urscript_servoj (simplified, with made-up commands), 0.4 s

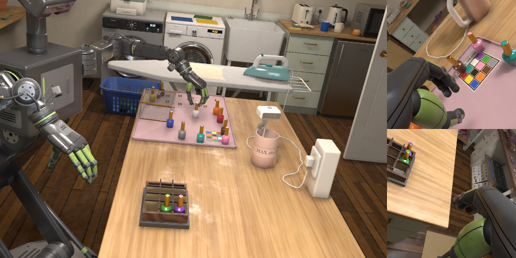R joints 137 86 -116 131 83 -74 38, 386 -312 1058, 1 0 -100, 99 15 1, 96, tips 15 -12 123, 21 106 124, 4 106 125, -13 107 122, -28 104 102. L joints 93 105 -92 101 91 -49 -2, 387 565 966, 8 0 -100, -100 -5 -8, 26, tips 14 -26 125, 23 -66 125, 6 -67 125, -10 -40 66, -22 -40 59. Torso joints 397. Base. Camera 969 -1081 1626, -30 86 -41, 92 38 11
right: servoj([2.3874, 1.5001, -2.0221, 2.2868, 1.4568, -1.2882, 0.6718])
right: rq_move(0)
right: set_thumb([0.015, -0.012, 0.123])
right: set_index([0.021, 0.106, 0.124])
right: set_middle([0.004, 0.106, 0.125])
right: set_ring([-0.013, 0.107, 0.122])
right: set_little([-0.028, 0.104, 0.102])
left: servoj([1.6184, 1.8354, -1.6116, 1.7576, 1.5826, -0.8554, -0.0308])
left: rq_move(187)
left: set_thumb([0.014, -0.026, 0.125])
left: set_index([0.023, -0.066, 0.125])
left: set_middle([0.006, -0.067, 0.125])
left: set_ring([-0.010, -0.040, 0.066])
left: set_little([-0.022, -0.040, 0.059])
set_torso([0.397])
set_base([0.000, 0.000, 0.0000])

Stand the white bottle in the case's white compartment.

right: servoj([2.3884, 1.4999, -2.0231, 2.2868, 1.4570, -1.2880, 0.6717])
left: servoj([1.6435, 1.8346, -1.6476, 1.4595, 1.7786, -0.8650, -0.3431])
left: rq_move(188)
left: set_thumb([0.015, -0.026, 0.125])
left: set_ring([-0.010, -0.040, 0.065])
left: set_little([-0.021, -0.040, 0.059])
set_base([0.000, 0.000, 0.0001])
